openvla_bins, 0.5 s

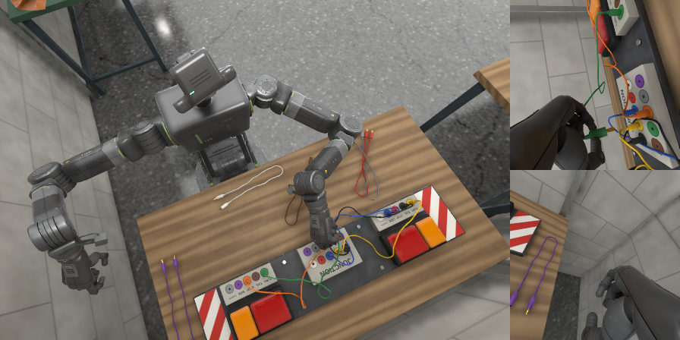R -451 303 697, 4 31 95, 2 95 -31, 15, tips 17 26 107, 17 68 108, 6 43 74, -10 40 66, -22 39 59. L 257 222 751, 76 48 44, 40 -88 27, 2, tips 17 -35 106, 18 -57 109, 6 -45 63, -10 -44 56, -22 -42 51. Base. Camera 1781, -4 -31 -95

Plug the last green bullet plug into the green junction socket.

128 128 128 128 128 128 39 128 128 128 128 128 128 128 128 128 128 128 128 128 128 128 154 144 162 111 163 89 0 129 128 128 128 128 128 128 128 128 128 128 128 128 128 128 128 128 128
